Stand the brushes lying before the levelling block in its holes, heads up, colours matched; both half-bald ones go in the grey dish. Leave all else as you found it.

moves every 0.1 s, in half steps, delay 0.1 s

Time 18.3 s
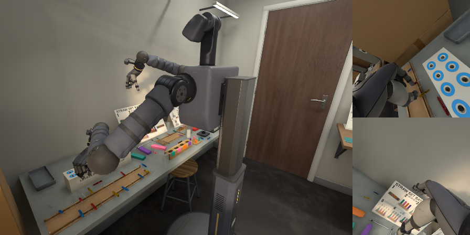C519 R425543521500600500423500564096t515488623i521606624m504606625r487607622l472604602e510517548 L394627406508599494562500579005t515468624i516439625m506456574r490459566l479461559e443574357

L500528500
L500554500
L503566500
L500564500500502500500
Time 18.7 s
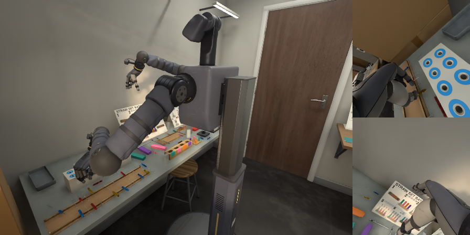C519 R425543521500600500423500564096t515488623i521606624m504606625r487607622l472604602e510517548 L394637406508599494562500579005t515468624i516439625m506456574r490459566l479461559e445577359

L500554500e505514510
L501540501
L500526500
L501516499
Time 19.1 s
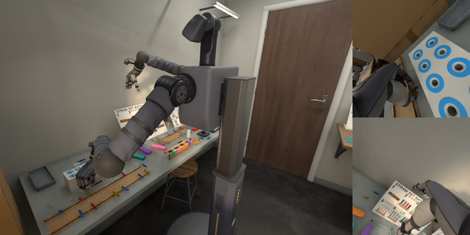C519 R425543521500600500423500564096t515488623i521606624m504606625r487607622l472604602e510517548 L394646406509599494562500578005t515468624i516439625m506456574r490459566l479461559e446580361

L500508500
hold
hold
hold
L500480500
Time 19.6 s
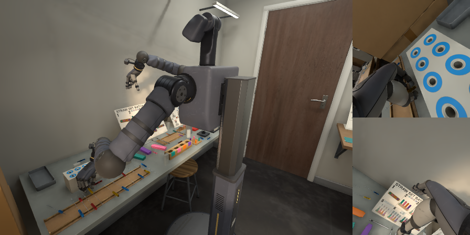C519 R425543521500600500423500564096t515488623i521606624m504606625r487607622l472604602e510517548 L393647406508599494563500578005t515468624i516439625m506456574r490459566l479461559e446581361

L500462500
L500454500
L501454499
L500454500
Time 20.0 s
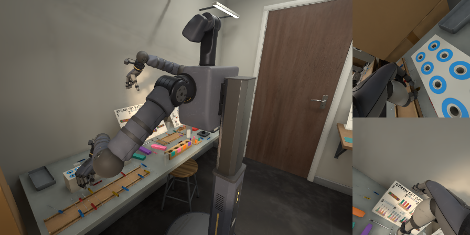C519 R425543521500600500423500564096t515488623i521606624m504606625r487607622l472604602e510517548 L393640406508599494562500578005t515468624i516439625m506456574r490459566l479461559e445578359

L500454500
L500454500
L500458500
L500474500
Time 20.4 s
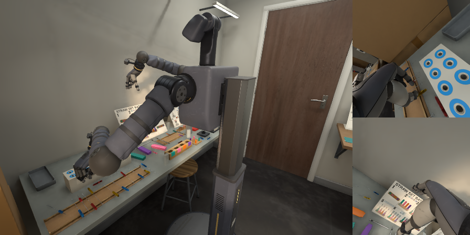C519 R425543521500600500423500564096t515488623i521606624m504606625r487607622l472604602e510517548 L393630406508599494563500578005t515468624i516439625m506456574r490459566l479461559e443575357

L501490501
hold
hold
L500528500e502504504
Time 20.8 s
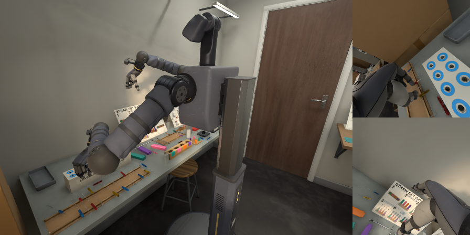C519 R425543521500600500423500564096t515488623i521606624m504606625r487607622l472604602e510517548 L394627406508599494563500578005t515468624i516439625m506456574r490459566l479461559e443574357

L500554500
L501566499
L501562499
L501554499
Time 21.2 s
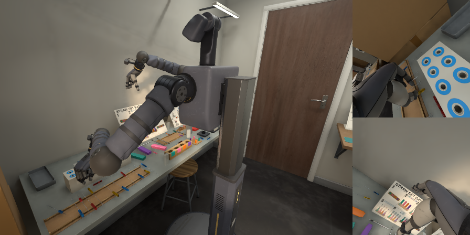C519 R425543521500600500423500564096t515488623i521606624m504606625r487607622l472604602e510517548 L394638406509599494562500578005t515468624i516439625m506456574r490459566l479461559e445578360

L500540500
L501528501
L500516500
L500508500
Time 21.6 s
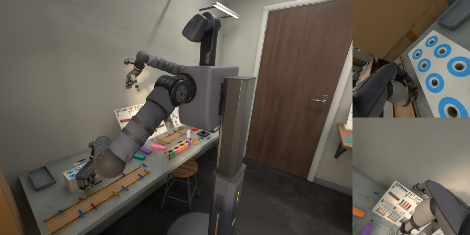C519 R425543521500600500423500564096t515488623i521606624m504606625r487607622l472604602e510517548 L394646406508599494562500578005t515468624i516439625m506456574r490459566l479461559e446581361

hold
hold
hold
L501480501
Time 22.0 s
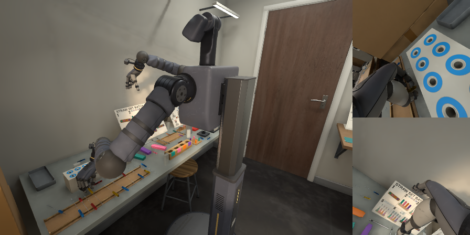C519 R425543521500600500423500564096t515488623i521606624m504606625r487607622l472604602e510517548 L393647406508599494563500578005t515468624i516439625m506456574r490459566l479461559e447581361

L500462500
L500454500
L501454499e488480489
L500454500e487480490
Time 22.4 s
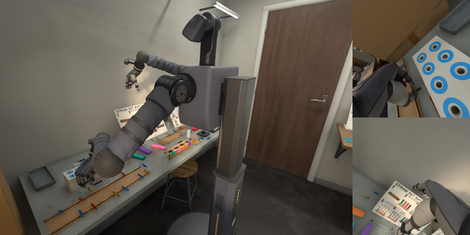C519 R425543521500600500423500564096t515488623i521606624m504606625r487607622l472604602e510517548 L394637406508599494562500578005t515468624i516439625m506456574r490459566l479461559e445578359

L500454500e488482492
L500454500e490484493
L500456500e491486495
L500472500e494490497
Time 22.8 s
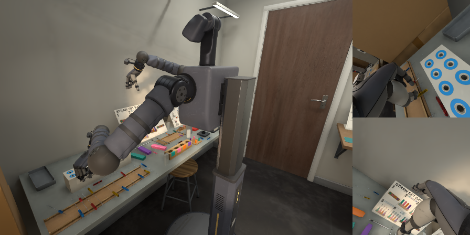C519 R425543521500600500423500564096t515488623i521606624m504606625r487607622l472604602e510517548 L394628406508599494563500578005t515468624i516439625m506456574r490459566l479461559e443574357

hold
hold
hold
L500528500
L500554500
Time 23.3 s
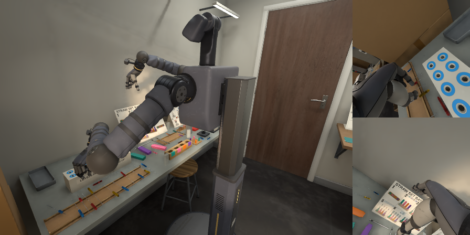C519 R425543521500600500423500564096t515488623i521606624m504606625r487607622l472604602e510517548 L393628406508599494563500578005t515468624i516439625m506456574r490459566l479461559e443574357

L501566501
L500562500
L501554501
L500542500
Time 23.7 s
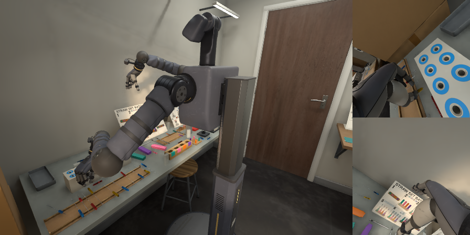C519 R425543521500600500423500564096t515488623i521606624m504606625r487607622l472604602e510517548 L394643406509599494562500578005t515468624i516439625m506456574r490459566l479461559e446579360

L500528500
L501516499
L501508501
hold
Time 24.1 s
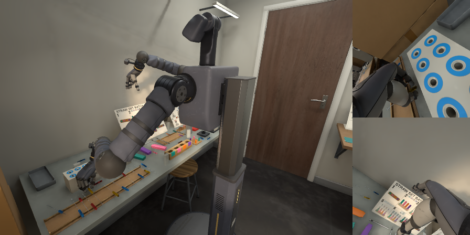C519 R425543521500600500423500564096t515488623i521606624m504606625r487607622l472604602e510517548 L393647406508599494563500578005t515468624i516439625m506456574r490459566l479461559e447581361

hold
hold
Lt500496500i501505500
hold
hold
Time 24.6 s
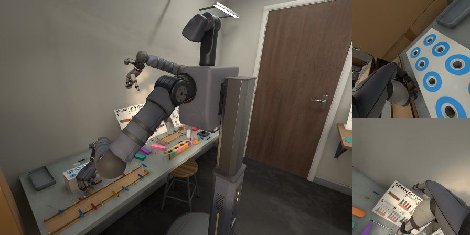C519 R425543521500600500423500564096t515488623i521606624m504606625r487607622l472604602e510517548 L393647406508599494562500578001t515466624i516442626m506457574r490459566l479461559e447581361

Lt500497500
Lt500499500i500503499
Lm500500499r500500499l500500499
Lt500499499i500504499m500500498r500500498
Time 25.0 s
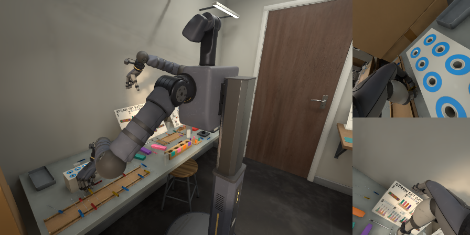C519 R425543521500600500423500564096t515488623i521606624m504606625r487607622l472604602e510517548 L393647406508599494562500578000t515465624i516443625m506457574r490459566l478461559e447581361

Lt500498499i500503499l500500498
Lt500497499i500502500m500500498
hold
hold
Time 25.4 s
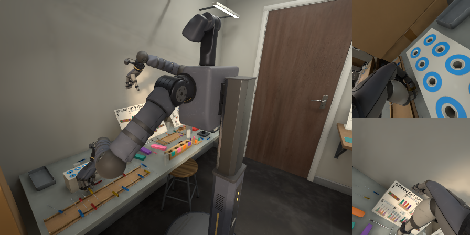C519 R425543521500600500423500564096t515488623i521606624m504606625r487607622l472604602e510517548 L393647406508599494562500578000t515465624i516444626m506456572r490460564l478461558e447581361

hold
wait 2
L500498500
L500494500
L500486500
